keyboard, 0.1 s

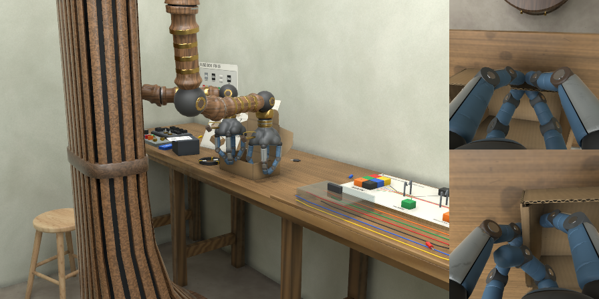R 161 559 1971, 2 100 -4, 18 3 98, 0, tips 0 -10 177, 38 9 182, 0 -26 111, -13 1 179. L 25 538 2048, 5 98 -18, -98 8 16, 4, tips 0 15 178, 13 2 176, 0 -8 177, -9 2 178. Base. Camera 594, 0 23 97, 100 1 0

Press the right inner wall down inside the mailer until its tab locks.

R> a1 f2 thumb 0 -3 1 middle 0 0 1 L> x4
